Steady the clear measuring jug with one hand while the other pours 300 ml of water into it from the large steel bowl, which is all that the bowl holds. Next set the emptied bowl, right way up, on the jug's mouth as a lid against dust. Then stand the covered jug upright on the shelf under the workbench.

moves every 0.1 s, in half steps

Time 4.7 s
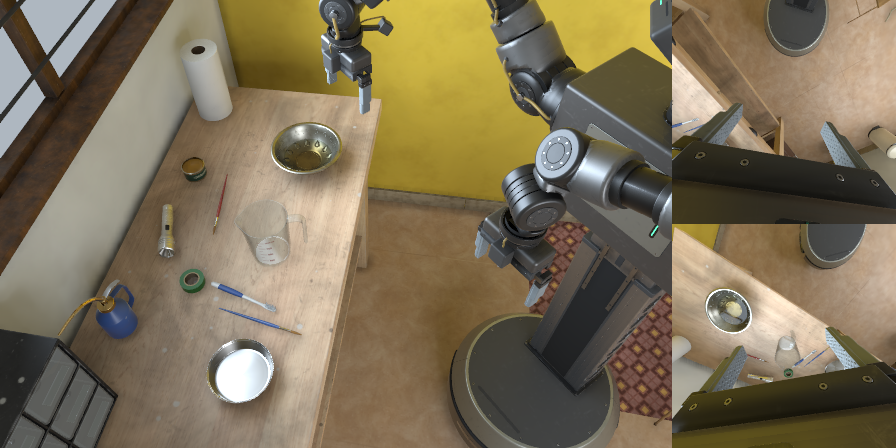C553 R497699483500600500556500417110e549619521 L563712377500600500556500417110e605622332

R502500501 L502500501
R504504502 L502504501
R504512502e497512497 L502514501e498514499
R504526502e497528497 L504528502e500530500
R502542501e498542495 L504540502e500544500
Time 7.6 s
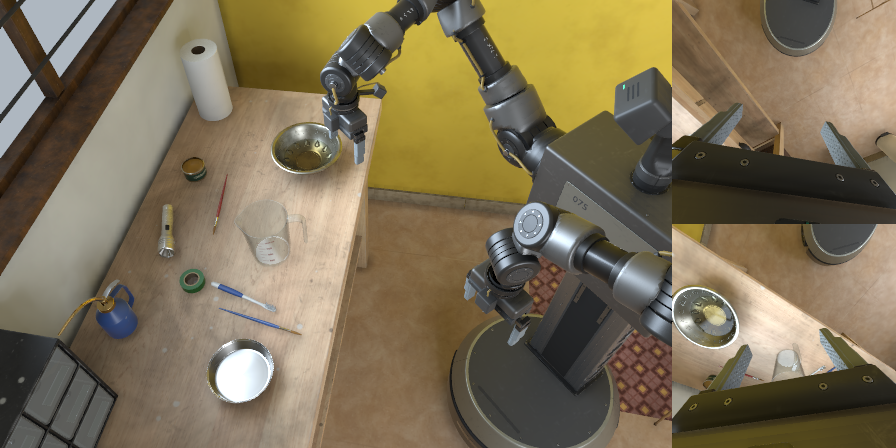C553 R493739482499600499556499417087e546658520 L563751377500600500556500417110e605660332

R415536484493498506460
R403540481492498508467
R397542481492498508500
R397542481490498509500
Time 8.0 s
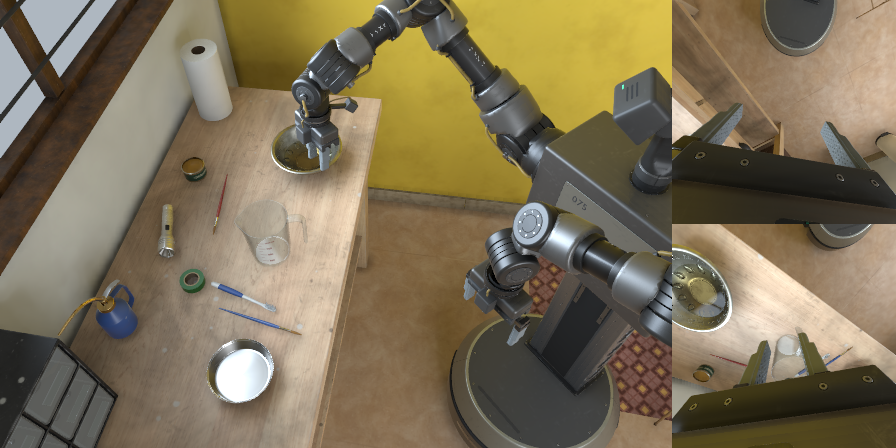C553 R475746479496600494558497418040e534663513 L563751377500600500556500417110e605660332

R394542482490498509500
R394542482490498509500
R394542482492498508500
R398540479491498509500
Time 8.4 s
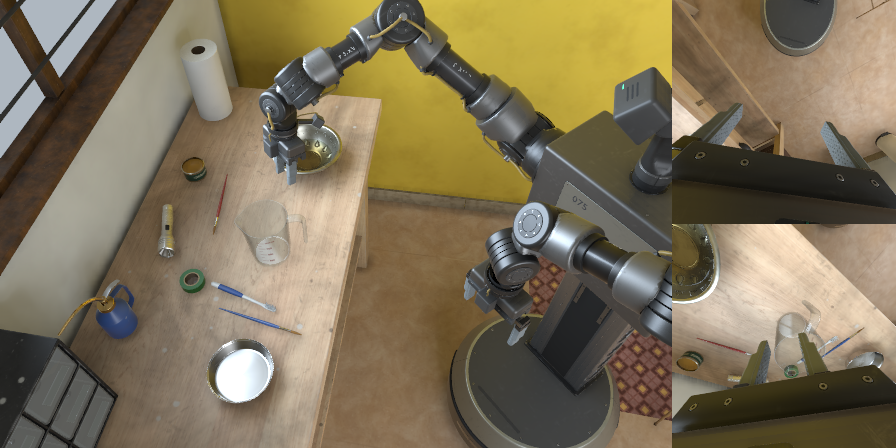C553 R455754475492599488559495419040e522671504 L563751377500600500556500417110e605660332

R408536481492498508500
R421530485492500508500
R441524489495500507500
R460516491496500505500
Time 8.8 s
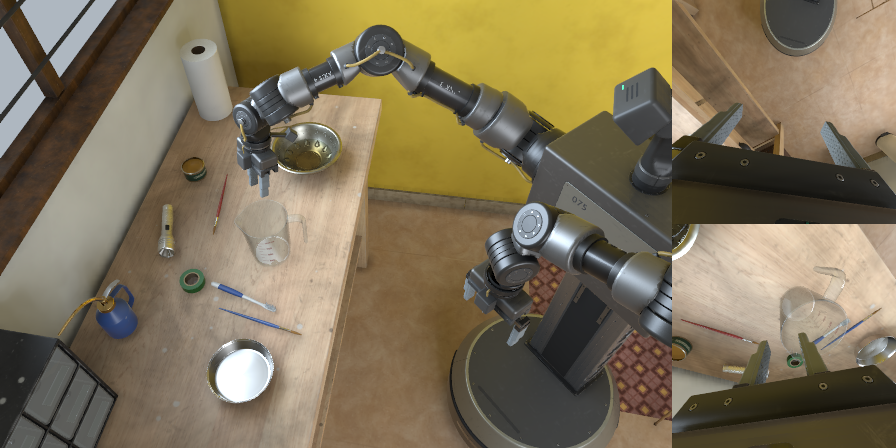C553 R439760472488598483560493420040e513681495 L563751377500600500556500417110e605660332

hold
R496500500
R502498501
hold
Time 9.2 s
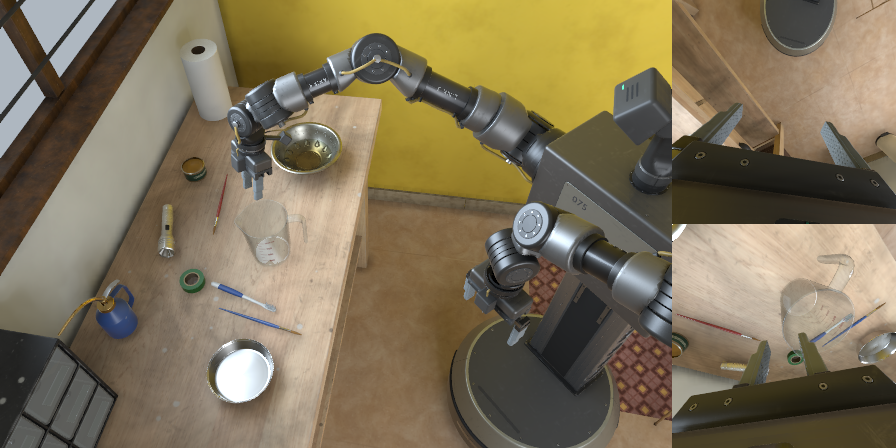C553 R436761471488598482560493420040e512683493 L563751377500600500556500417110e605660332

hold
hold
hold
R504498500
hold
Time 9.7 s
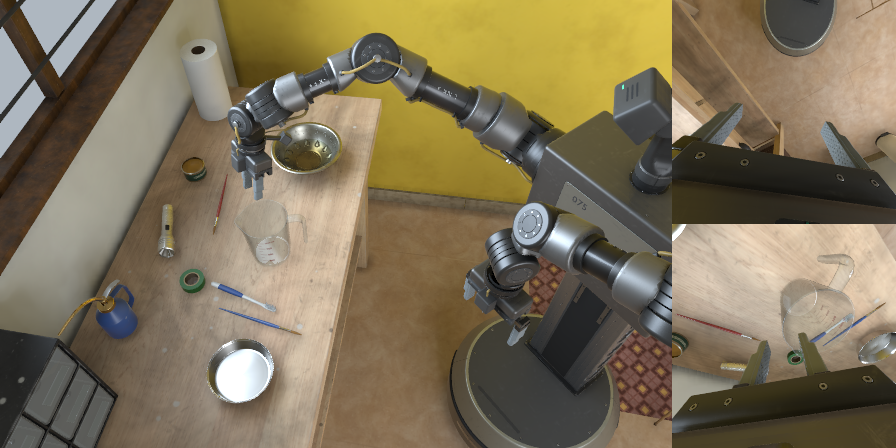C553 R436761471488598482560493420040e512682493 L563751377500600500556500417110e605660332

hold
hold
R502510501
R500520500500502500500
R499538497500504500500
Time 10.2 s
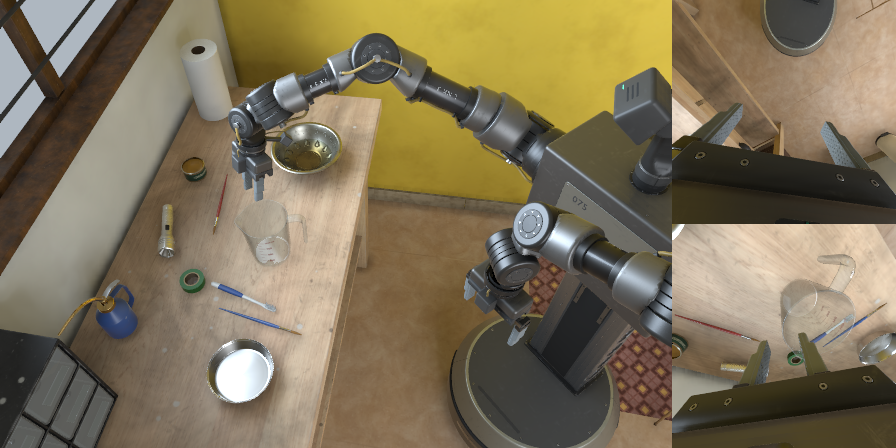C553 R436763471488598482559493420040e511683493 L563751377500600500556500417110e605660332

R496550494
R495560491500504500500
R495558491
R495550491
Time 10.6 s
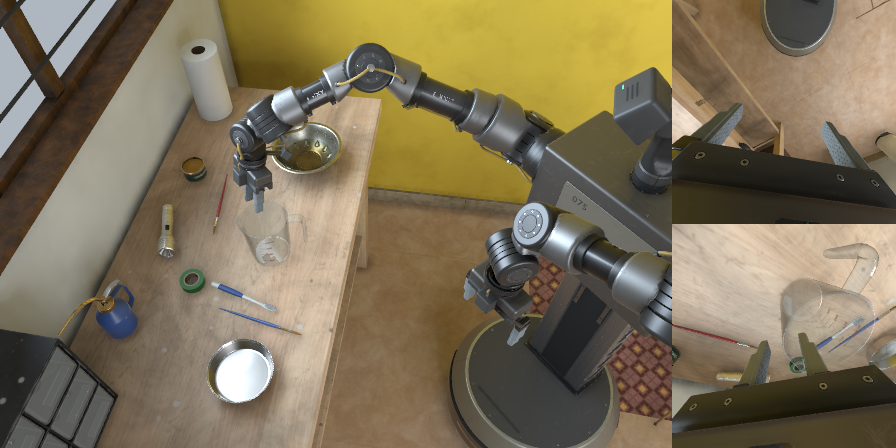C553 R435773470487598483557493418040e509689493 L563751377500600500556500417110e605660332

R498538495
R499524497
R501514498
R502506501
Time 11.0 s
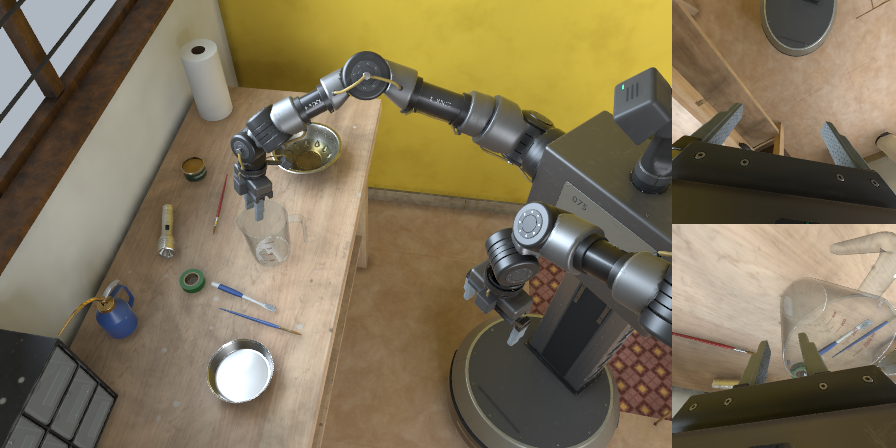C553 R434779469487598483557493418040e507693492 L563751377500600500556500417110e605660332

hold
hold
R503498499499500502460
hold
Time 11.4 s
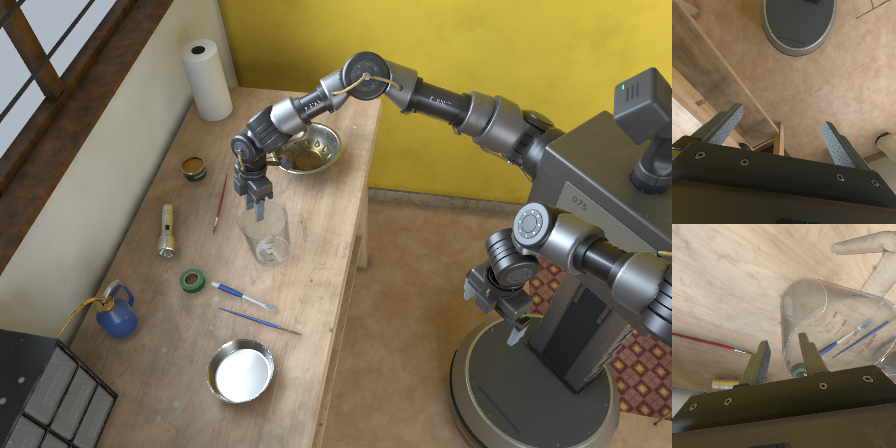C553 R434779469487598483557493418040e507693492 L563751377500600500556500417110e605660332

hold
hold
R502500501
hold
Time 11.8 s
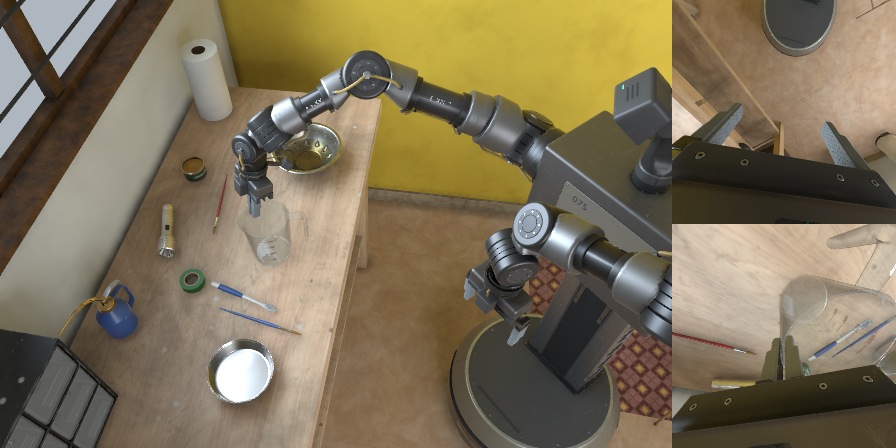C553 R434779469486598483557493418005e507693493 L563751377500600500556500417110e605660332

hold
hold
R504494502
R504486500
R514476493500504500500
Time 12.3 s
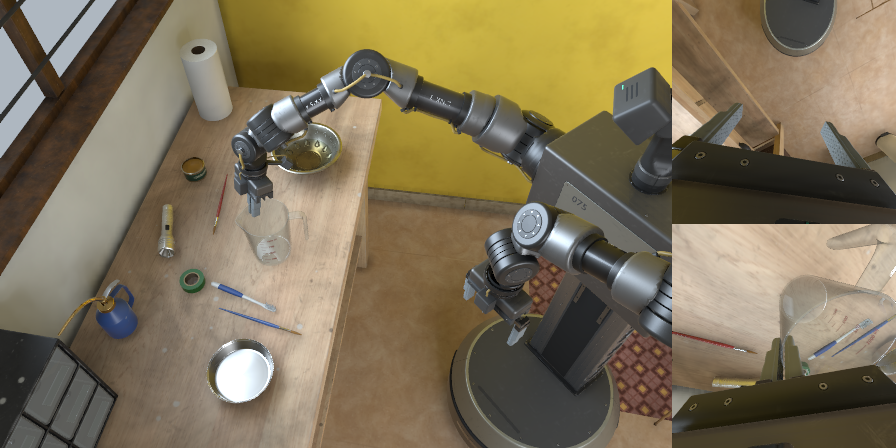C553 R434778469486598483557494418005e508692493 L563751377500600500556500417110e605660332

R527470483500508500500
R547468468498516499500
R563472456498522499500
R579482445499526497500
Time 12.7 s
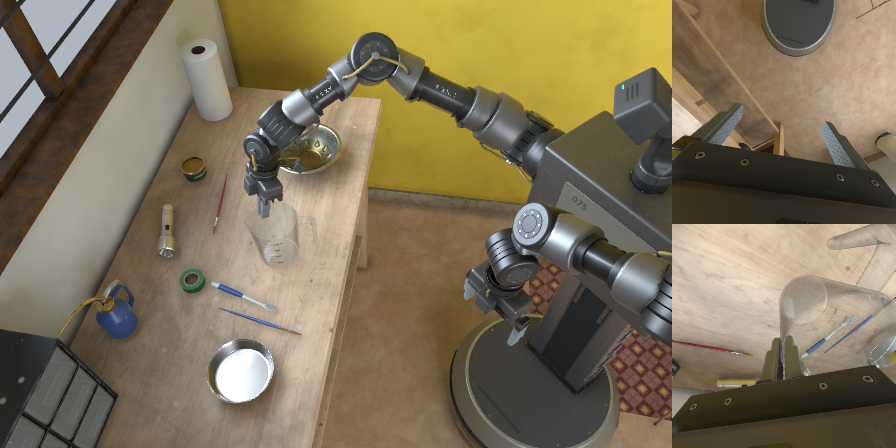C553 R443773462484597484547494412005e511686497 L563751377500600500556500417110e604660332

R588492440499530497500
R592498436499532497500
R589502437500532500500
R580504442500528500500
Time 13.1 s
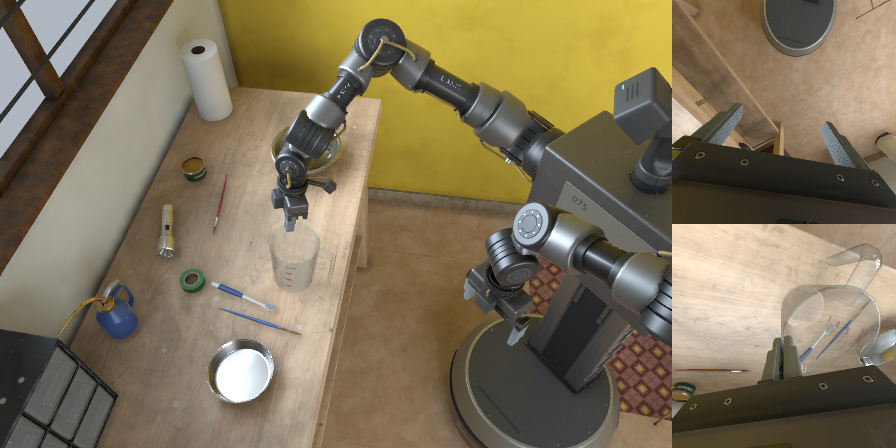C553 R460773450481598488528494404002e514682500 L563751377500600500556500417110e604660332

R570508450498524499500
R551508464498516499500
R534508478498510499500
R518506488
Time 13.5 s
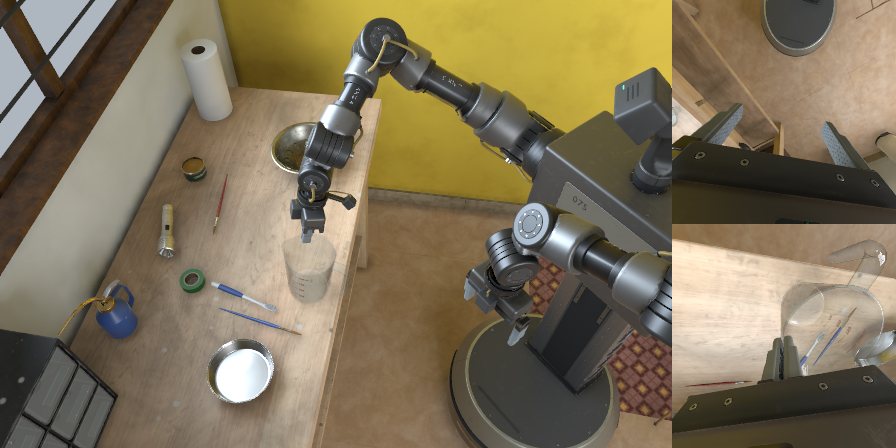C553 R469774443480598489518493402002e514681499 L563751377500600500556500417110e604660332

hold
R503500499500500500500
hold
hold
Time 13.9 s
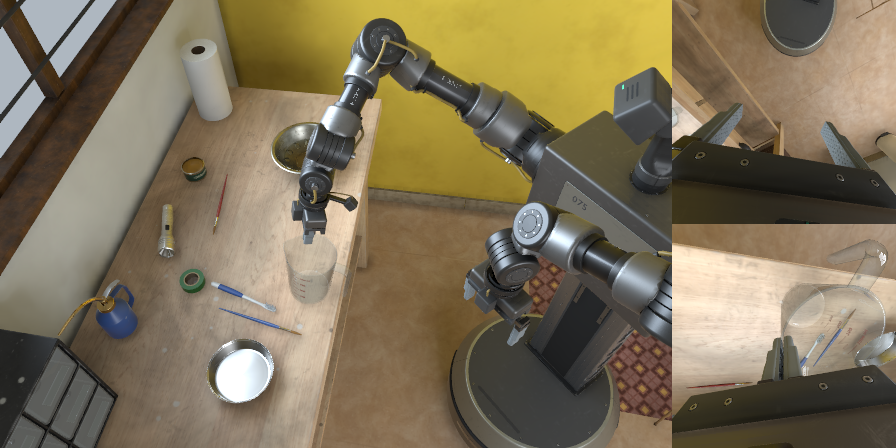C553 R469774443481598490518493402002e514681498 L563751377500600500556500417110e604660332

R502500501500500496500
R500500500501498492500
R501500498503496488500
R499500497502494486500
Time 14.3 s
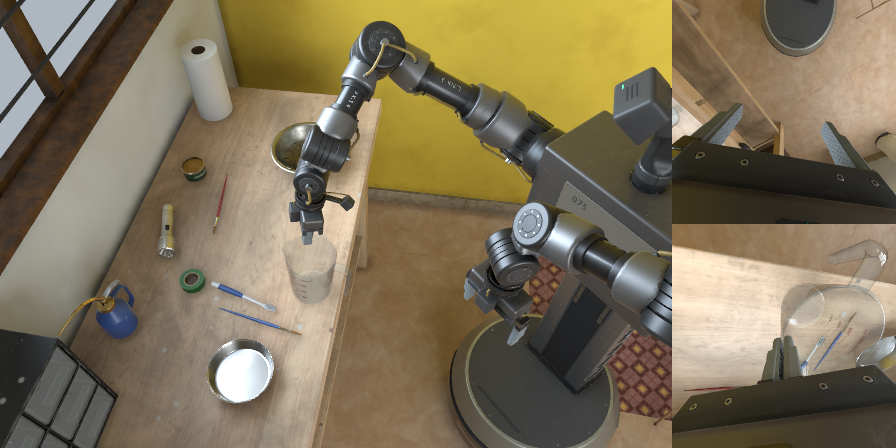C553 R469775443487599491519494402002e514680496 L563751377500600500556500417110e605660332

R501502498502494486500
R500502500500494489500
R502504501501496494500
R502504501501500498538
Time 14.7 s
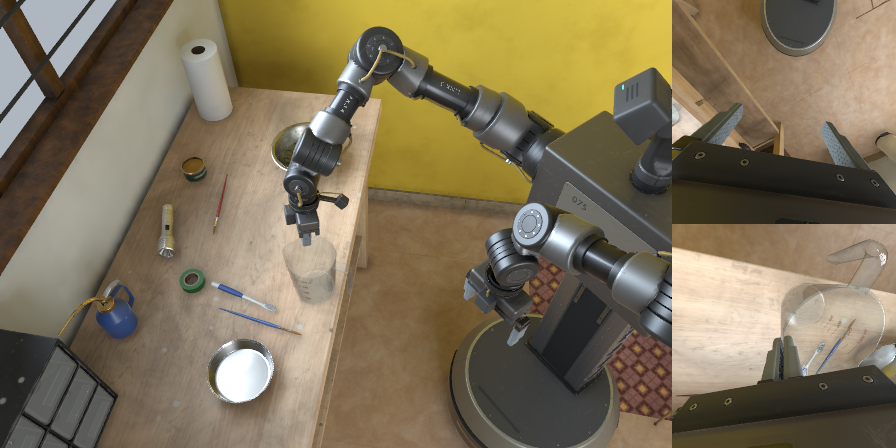C553 R468775443494599492522493403002e512681492 L563751377500600500556500417110e605660332

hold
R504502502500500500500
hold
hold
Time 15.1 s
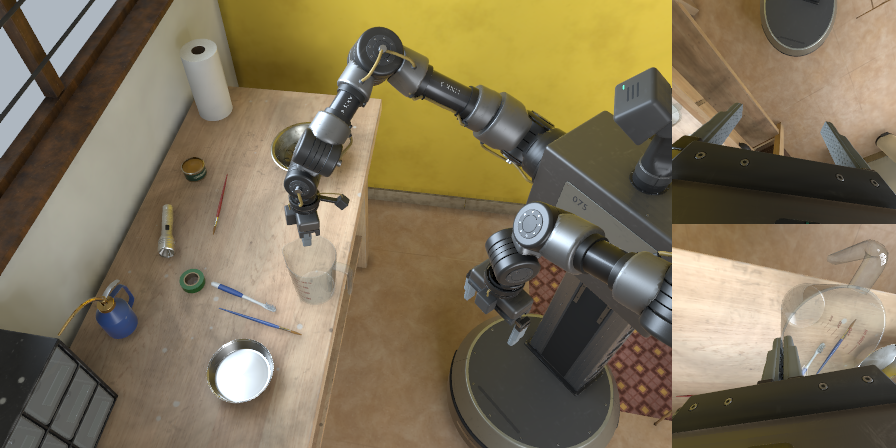C553 R469775443494599492522493403002e512681492 L563751377500600500556500417110e604660332

hold
hold
hold
hold
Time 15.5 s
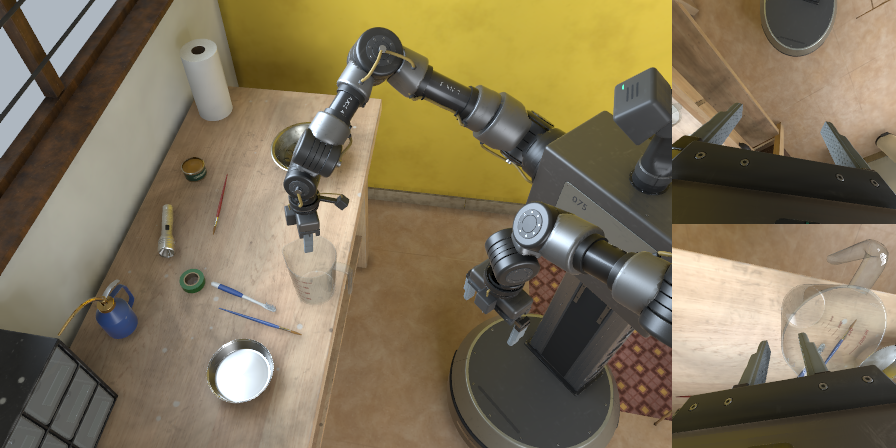C553 R469776443494599492522493403040e512681492 L563751377500600500556500417110e604660332

hold
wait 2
R502492501
R504482502
R503464503
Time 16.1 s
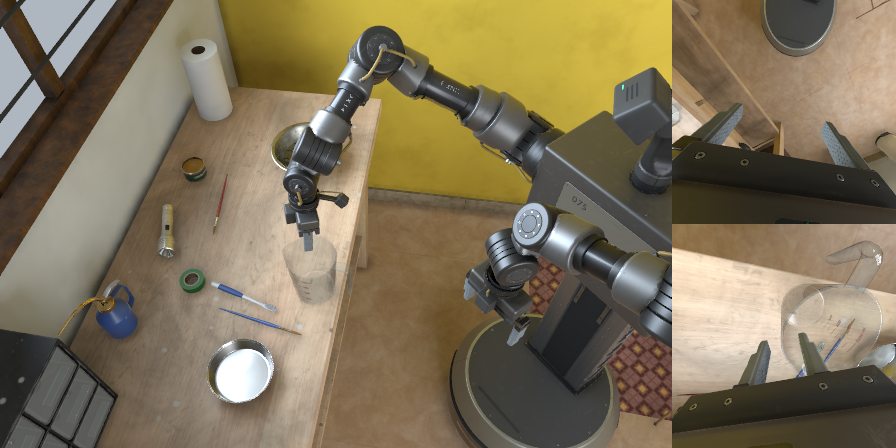C553 R469774443494599492522493403040e513680492 L563751377500600500556500417110e605660332

R506450507 L502500501500500500460
R510438517497502501500 L500502504502498501460
R513438530496504500505 L497504507506494501460
R520448555493508501500 L490508513513488501460
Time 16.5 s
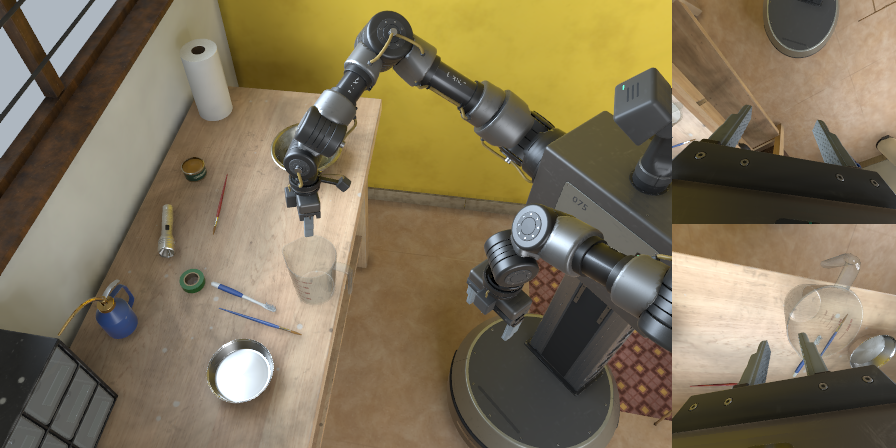C553 R470762447493599490520491402045e517675497 L562751378500600503558502419079e604661332

R522462573490512502500 L483512519518482504464
R528478595486516502500 L476518524524476504500
R531488608483518503500 L474518530527474503500
R532494615483520503500 L471518531530472502500
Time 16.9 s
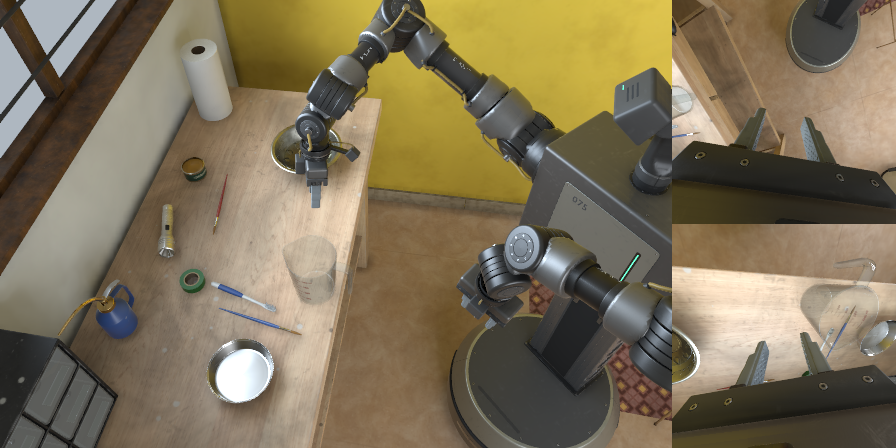C553 R475758465490598481510482402045e525679518 L557754382497598518570515430050e602668325

R533494613483520503500 L472518529529472504500
R531496603486518502500e557574604 L475518526527474503500
R528496591488514503500e549578583 L478514521524478504500
R523496582490514502500e542582569 L480512520523482503500
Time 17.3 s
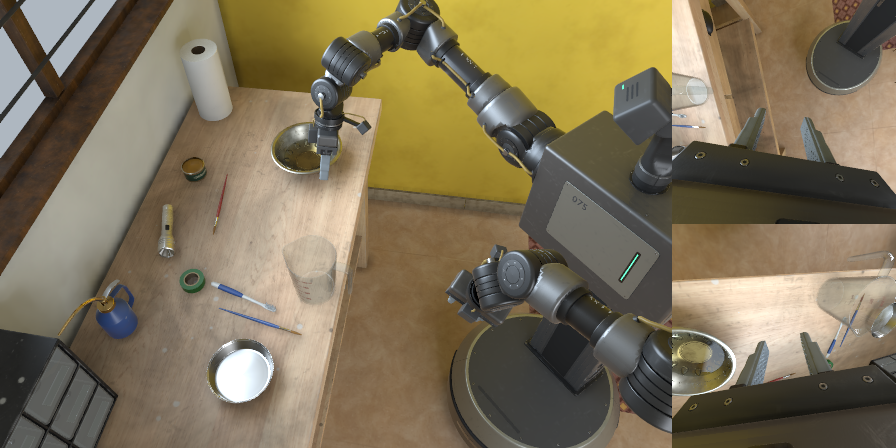C553 R480757484485595473500472404045e537694541 L552757387490594534580528446050e599678317

R519498570490512502500e534574552 L482510516518484504500
R515500561491510500500e532544536 L485510515514486502500
R514502557493508501500e540510529 L487508514514486502500
R515502561494510499500e555478529 L487508514514486502500
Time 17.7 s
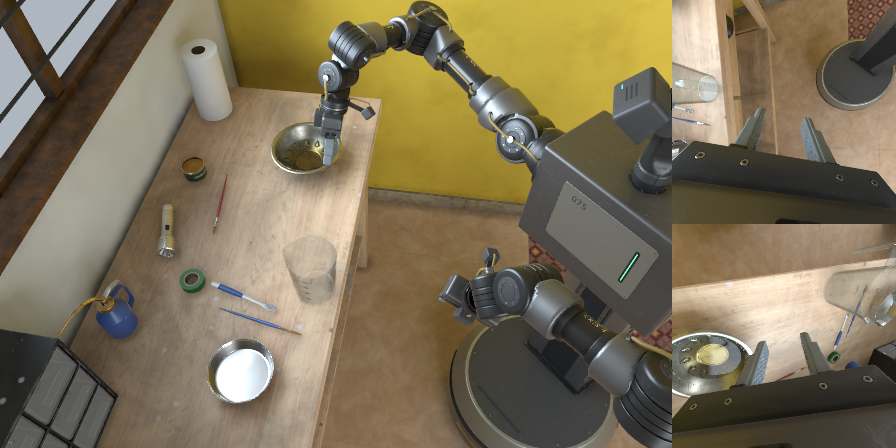C553 R482757495482593467494466406045e544705550 L549759390485589542584534458050e599684313

R514510578491512500500e574458530 L481512518521482503500
R511520599487516501500e578462530 L474514524524476504500
R503532613483516499500 L471518526529472504500
R495540616484516497500 L468516527529472504500
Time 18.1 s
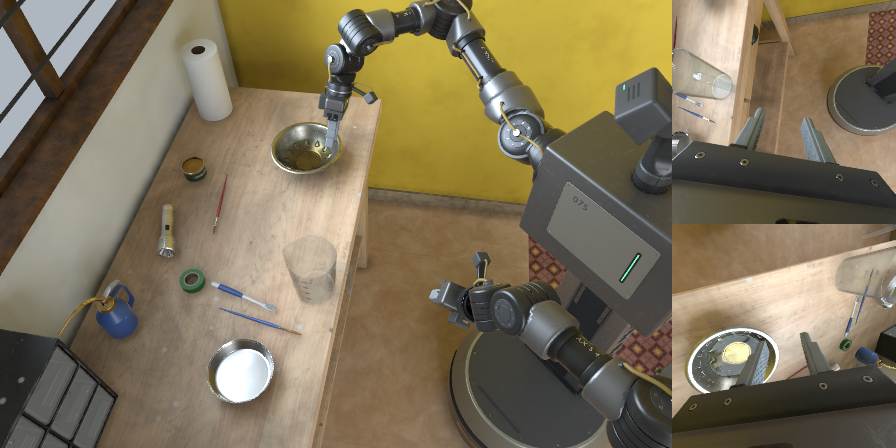C553 R484761513479590461485457411045e558699556 L544762394476581553588541477050e597693308

R489546613484514497500 L468518527531472505500
R488546611486514498500 L466516527531472505500
R489546609486514498500 L470516524531472505500
R490546612486514496500 L470514524529472504500
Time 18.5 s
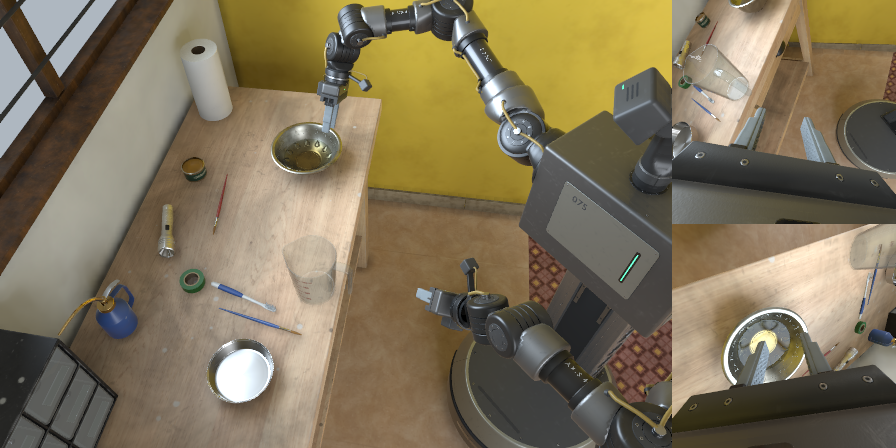C553 R481770534477585453476449417045e561701558 L537765399463569563589545503050e596706304

R488546611485514495500 L470516524529472504500
R486544610486514498500 L467516525529472504500
R488542597487514499500 L465516524531472505500
R491536584490512498500 L468514523531472505500
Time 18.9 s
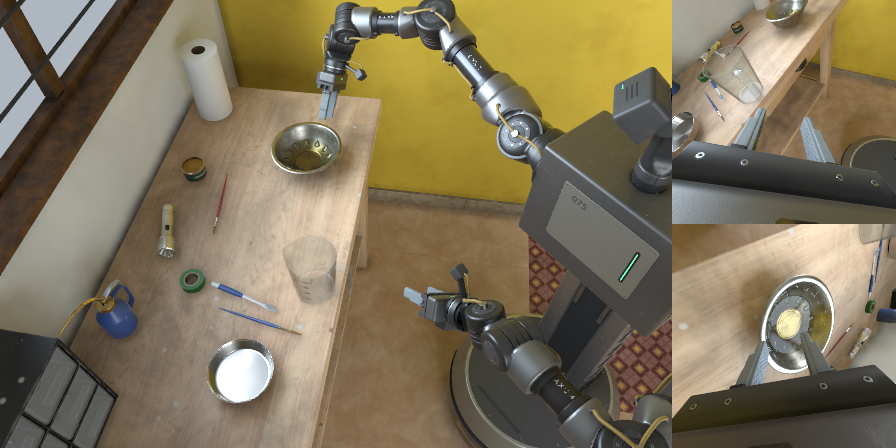C553 R478778554474581447468441425045e553706555 L530768403450555567585544528050e595720302

R495526561492508499500 L471514522531472505500
R497516542494506499500 L471514522529472504500
R499508522 L469516521529472504500
L469514521529472504500
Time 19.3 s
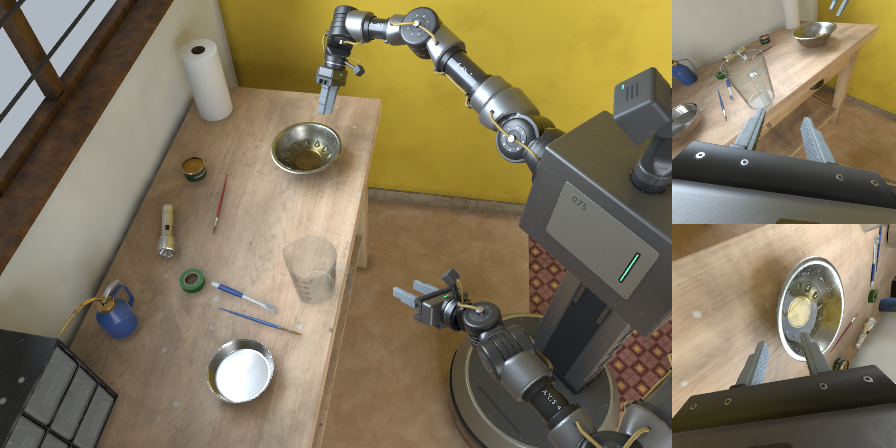C553 R477781562473579445466439429045e546710552 L524771407436541565577538551050e595736304

L470514519531472505500
L470514519531472505500e503586528
L470516519531472505500
L468516519529472504500
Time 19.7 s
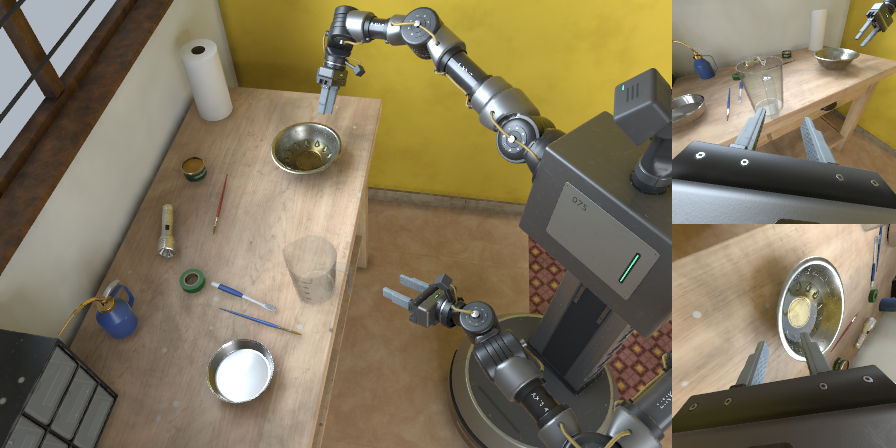C553 R477781562473579445466439429045e546710552 L517774411424526559564528571050e595752309

L470516519529472504500
L470514518531472505500
L471516516531472505500
R502500501 L471516516529472504500
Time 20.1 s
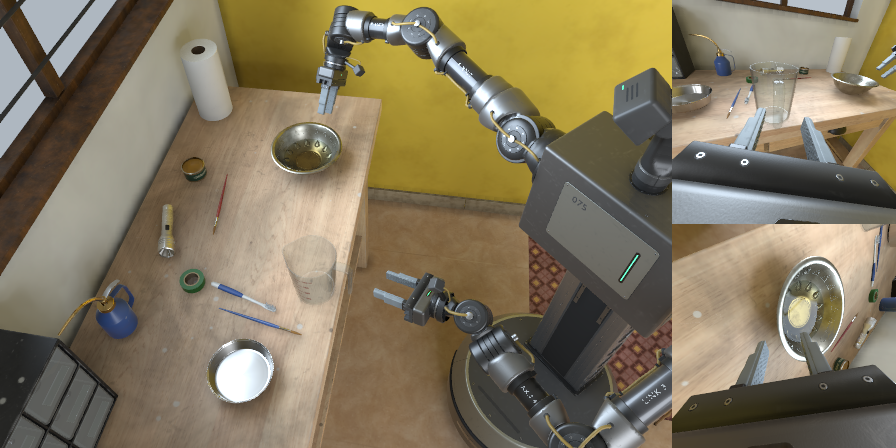C553 R477781562473579445466439429045e546710552 L511777414413514548549513586050e597769319

L476514515527474503500
L479512513523478503500
L485510509516484503500
L490506507510488502500
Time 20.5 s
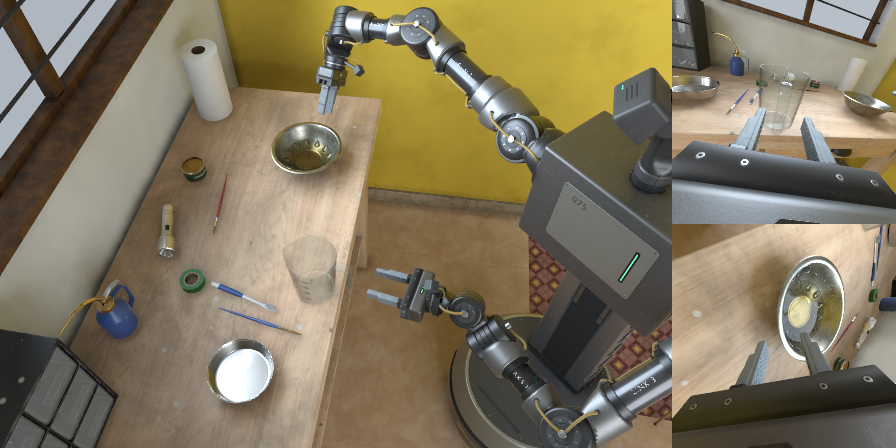C553 R477781562473579445466439429045e546710552 L507779416407507537537501593050e599780331

L497502503505494502500
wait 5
L504498502
hold
L504498502
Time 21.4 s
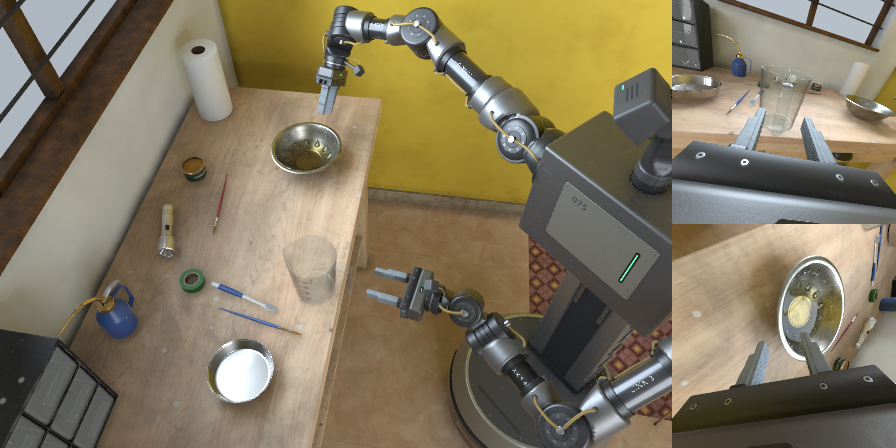C553 R477781562473579445466439429045e546710552 L507779417407505536536500593050e599782333

hold
hold
R500508496 L494502504
R498516490 L483504508
R493532482 L466506513
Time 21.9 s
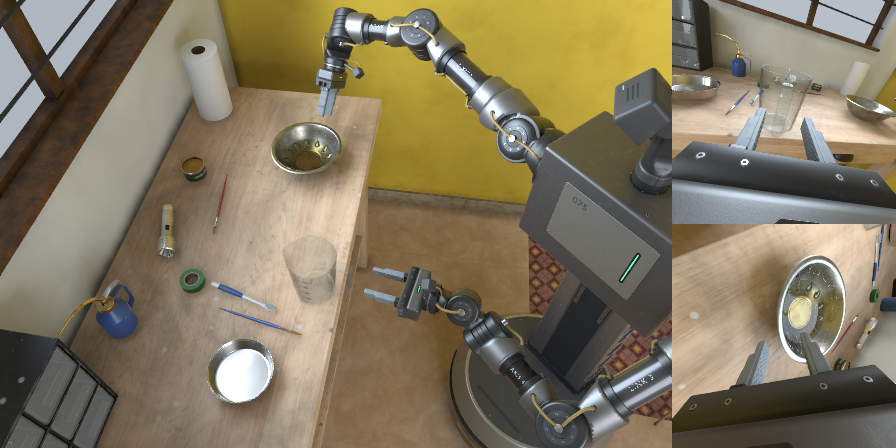C553 R477783561473579445465439429045e545711552 L504780417407505536536500593050e598781334

R489544475 L453506518
R487550470 L445506521
R488548468 L446506522
R491538472 L454504519
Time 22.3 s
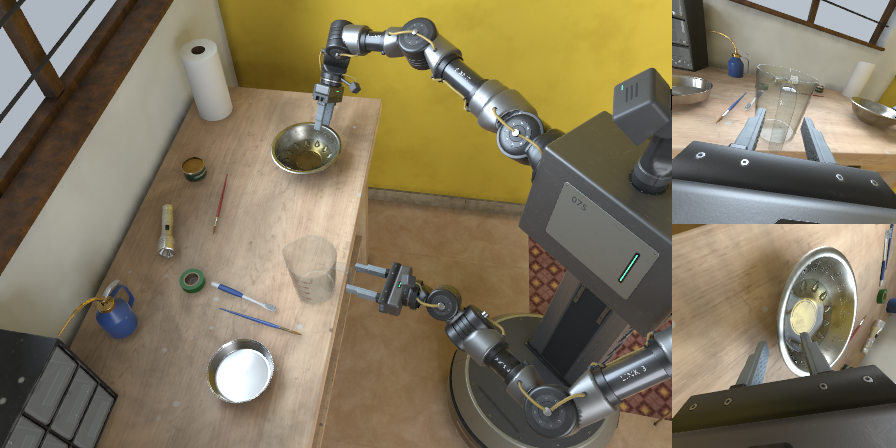C553 R474792555473579445465439429045e544718552 L494781421407505536536500593050e594779341

R493530477 L466502513
R498518486 L479500508
R500512491 L489500506
hold
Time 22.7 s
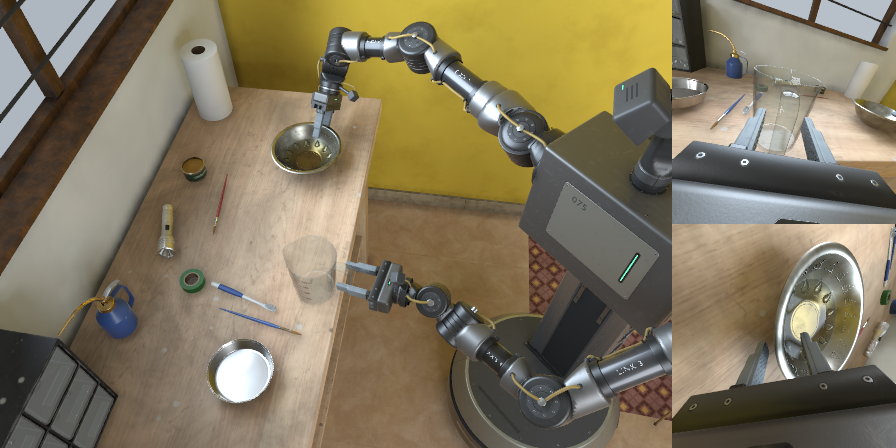C553 R473796552473579445466439429045e544721552 L489781423407505536536500593050e591777345

R503502499
hold
R502500501500500500460 L503498499500500500460
R502500501500500500460 L502500501500500500460
R503500499500500500460 L502500501500500500460
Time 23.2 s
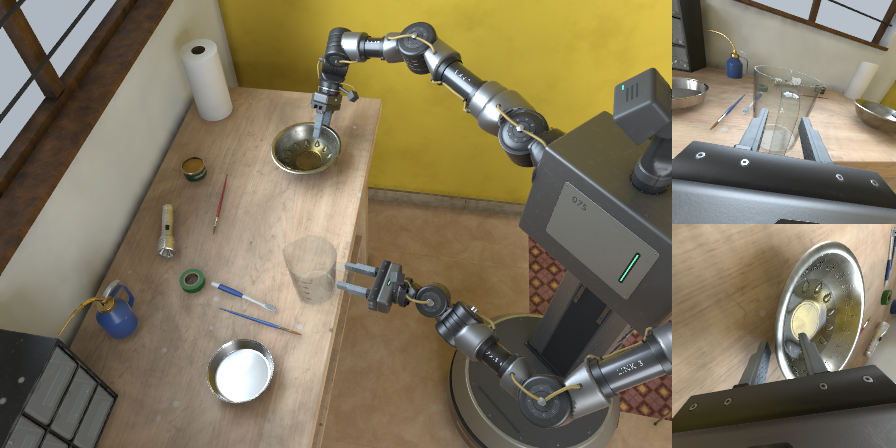C553 R473796552473579445465439429033e544721552 L489781423407505536536500593037e591777345

R503500499500500500460 L502500501500500500460
L504498500500500500471
hold
hold
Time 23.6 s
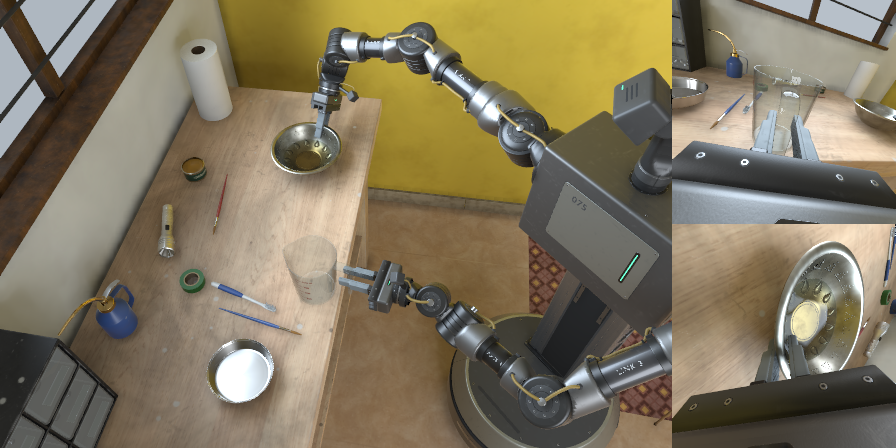C553 R473796552473579445465439429013e544721552 L489781423407506536536500593022e591777345

L502500501
hold
hold
hold
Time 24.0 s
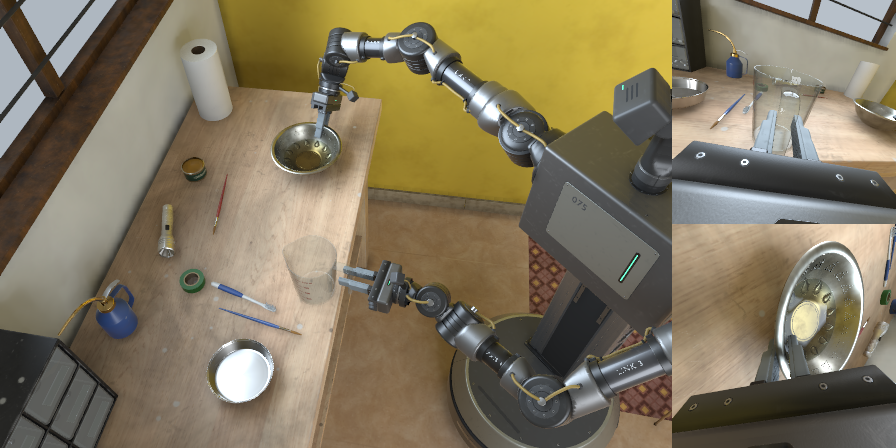C553 R473796552473579445465439429013e544721552 L489781423407506536536500593022e591777345

R504496502 L502498501
R504490502
R504480502
R502470501
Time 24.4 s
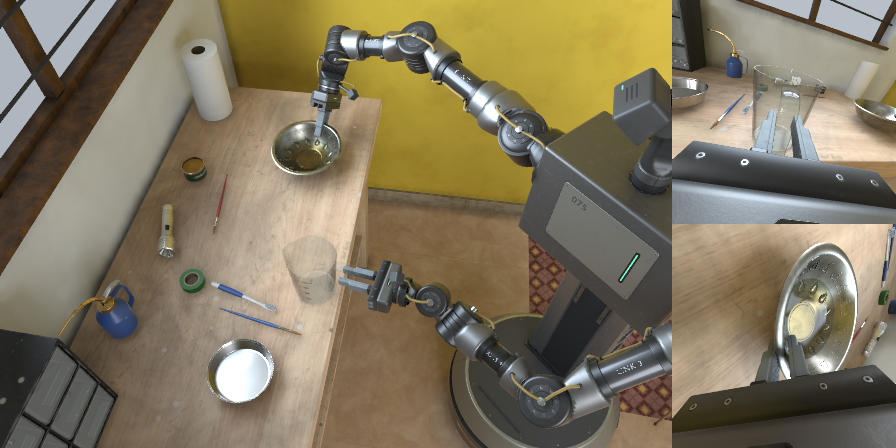C553 R473793552473579445465439429013e544720552 L489781423407506536536500593022e591777345

R504464502
R503460499
R503456499
R503458499
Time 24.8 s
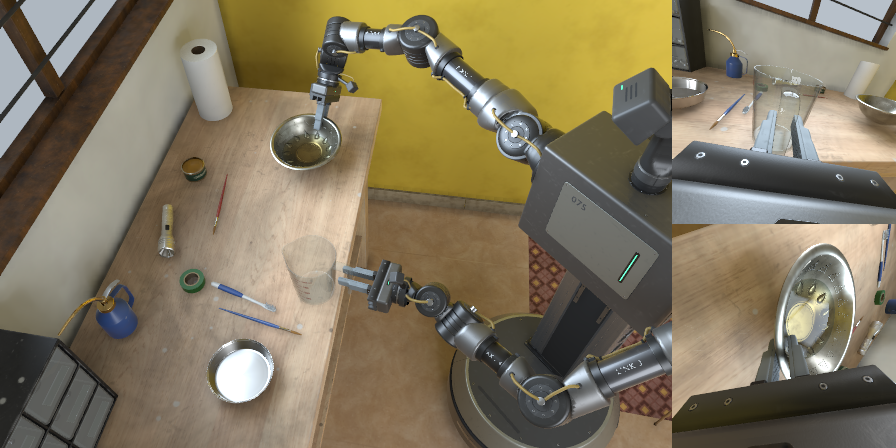C553 R473787552474580446465440428013e544716552 L489781423407506536536500593022e591777345

R503468499
R503478499
R503486499
hold
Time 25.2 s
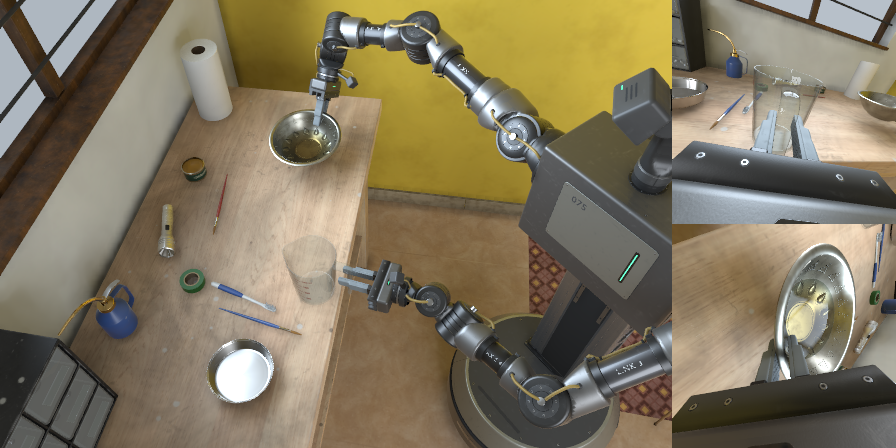C553 R473784552474580446465440428013e545713552 L489781423407506536536500593022e591777345

R504496500497500503500
hold
R503496499
hold
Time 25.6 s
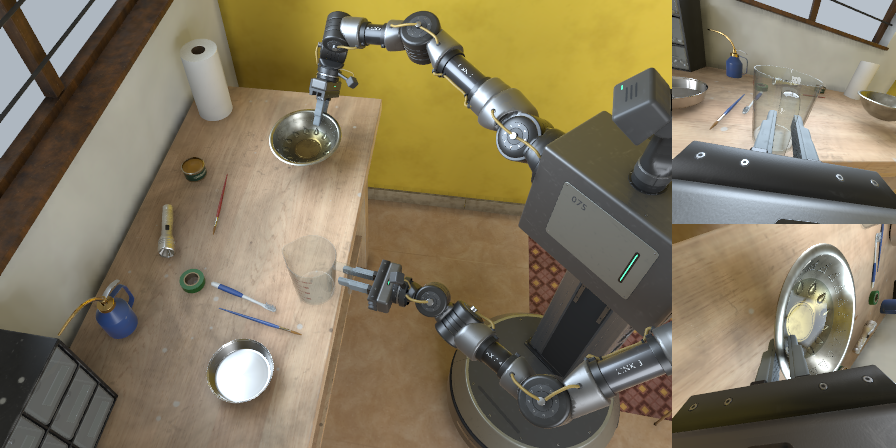C553 R473784552474580446465440428013e545713552 L489781423407506536536500593022e591777345

hold
hold
R504496500495500502500
hold
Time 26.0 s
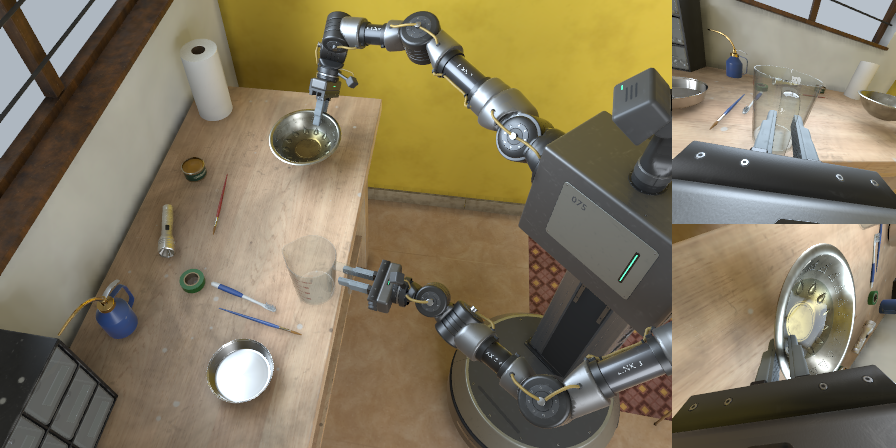C553 R473783552473579445465439429013e545713552 L489781423407506536536500593022e591777345

R501492492
R499486482497498501500
R496478470495494502500
R492470459492492503500
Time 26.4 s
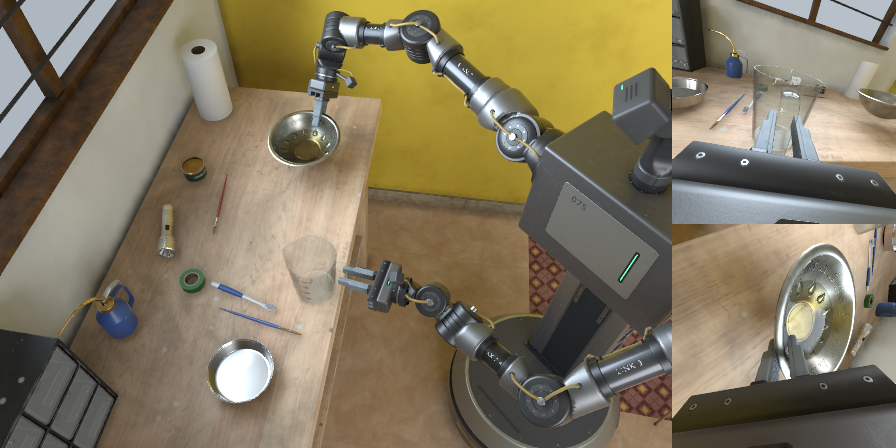C553 R472781549475579444467438429013e544713552 L489781423407506536536500593022e591777345

R487462446489490504500
R483456434489488504500
R480450421489486504500
R478446412489486504500
